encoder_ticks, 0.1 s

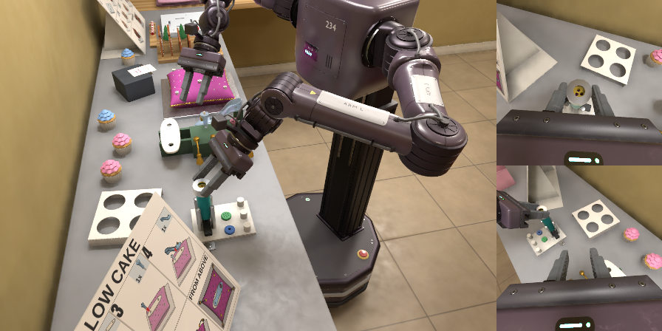R joints 110 52 -94 127 -56 -13 -51, 506 -50 231, 59 43 -68, 59 -80 0, 36. L joints 81 54 -78 115 -63 -39 -49, 590 163 145, 73 -9 -68, -12 -99 0, 41. Torso joints 707. Base. Camera 816 735 740, -39 -64 -66, -85 52 -1
3304,2640,981,3496,1411,1897,1471,36,2966,2662,1162,3360,1333,1603,1494,41,707,0,0,2048

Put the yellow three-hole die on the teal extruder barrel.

3303,2640,981,3496,1411,1897,1471,36,2965,2662,1162,3360,1334,1603,1493,58,707,0,0,2048
